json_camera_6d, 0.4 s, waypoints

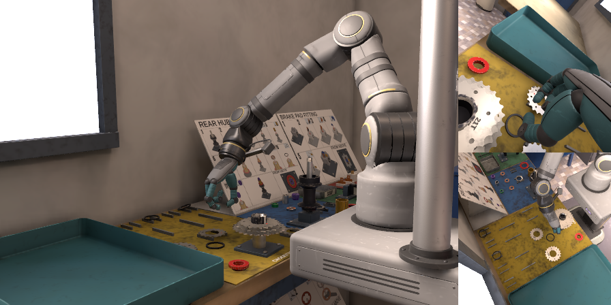R -13 126 1010, 11 99 4, -76 11 -64, 10, tips 14 24 91, 15 56 92, 5 37 62. Camera 1147, -1 -99 -13
{"arm": {"position": [-0.013, 0.126, 1.010], "rotation": [0.637, -0.041, -0.770, -0.763, 0.107, -0.637], "gripper": 0.010, "thumb": [0.014, 0.024, 0.091], "index": [0.015, 0.056, 0.092], "middle": [0.005, 0.037, 0.062]}}

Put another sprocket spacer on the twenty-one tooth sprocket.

{"arm": {"position": [-0.031, 0.192, 1.023], "rotation": [0.636, -0.013, -0.772, -0.768, 0.094, -0.634], "gripper": 0.028, "thumb": [0.011, 0.010, 0.092], "index": [0.012, 0.069, 0.091], "middle": [0.005, 0.036, 0.063]}}
